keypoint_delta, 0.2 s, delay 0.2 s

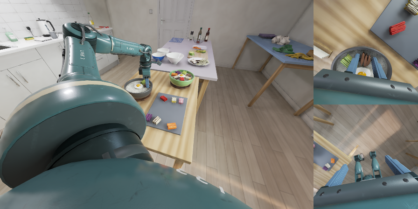R 349 114 86, 0 100 0, 60 0 -80, 110. L -63 381 610, 1 100 1, 9 0 -100, 37. Base. Head 53 43. Camera 464, 0 68 73, 100 0 0

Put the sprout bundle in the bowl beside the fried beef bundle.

R500500500 L534471483511500503487500497 B500500500
